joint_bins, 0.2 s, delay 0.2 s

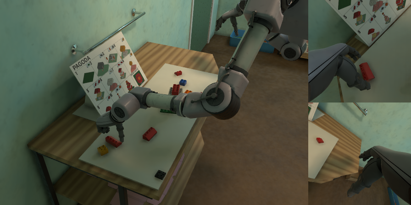R joints -6 6 135 0 -91 0, 401 -303 993, 1 -10 -100, 100 1 1, 96, tips 15 -12 123, 26 105 124, 5 106 125, -16 106 122, -40 102 103. L joints -9 45 83 50 -40 -6, 424 557 818, 0 -1 -100, -100 -2 0, 84, tips 15 3 124, 25 -96 125, 5 -96 125, -11 -40 66, -27 -38 59. Torso joints 534. Base. Camera -239 1089 1583, 52 -62 -59, -77 -64 0

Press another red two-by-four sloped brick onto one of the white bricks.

128 128 128 128 128 128 255 128 128 128 128 128 128 128 128 128 128 128 128 128 128 128 128 128 128 128 128 128 224 128 128 128 128 128 128 128 128 128 128 128 128 128 128 128 128 128 128 128
